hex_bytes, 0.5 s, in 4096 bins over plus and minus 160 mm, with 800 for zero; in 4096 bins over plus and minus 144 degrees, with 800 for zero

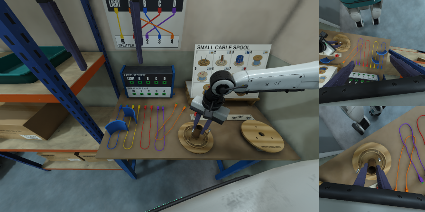R 189 443 275, 0 100 -1, -78 0 63, 30. L -119 114 271, 0 100 0, -96 0 -28, 128. Base. Camera 519, 0 72 70, 100 0 0

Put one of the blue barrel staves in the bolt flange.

8017FF7B4800800800AA4813848800800800800000800800800
